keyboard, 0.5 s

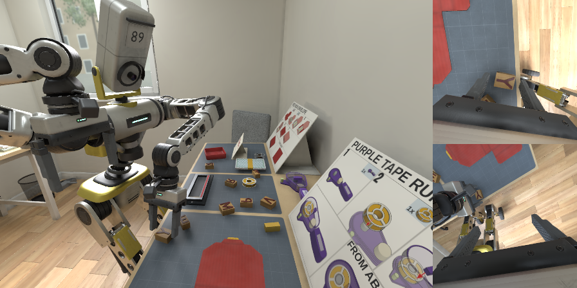R -270 175 367, 0 100 0, -40 0 -91, 110. L -163 403 449, -11 97 -24, -91 0 41, 64. Base. Camera 437, -1 33 94, 100 4 0

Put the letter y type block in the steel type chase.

L> f1 x34
